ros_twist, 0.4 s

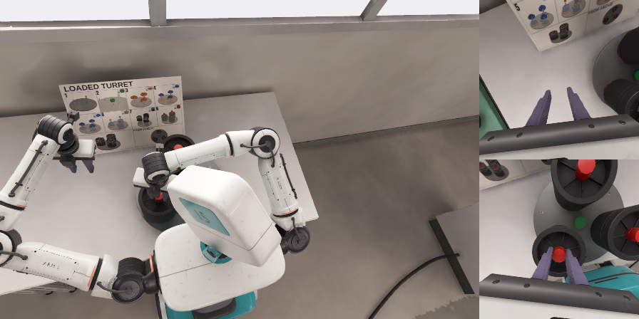R 298 124 187, 0 0 -100, -41 -91 0, 32. L 438 345 204, 0 0 -100, -21 -98 0, 41. Base. Camera -26 146 1196, 35 -30 -89, -28 -94 20

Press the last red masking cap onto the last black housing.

right_twist: {linear: {x: 0.000, y: -0.001, z: -0.001}, angular: {x: 0.00, y: 0.00, z: 0.00}}
right_gripper: {position: 0.022}
left_twist: {linear: {x: 0.000, y: 0.000, z: 0.000}, angular: {x: 0.00, y: 0.00, z: 0.00}}
left_gripper: {position: 0.041}
cmd_vel: {linear: {x: 0.000, y: 0.000}, angular: {z: 0.000}}
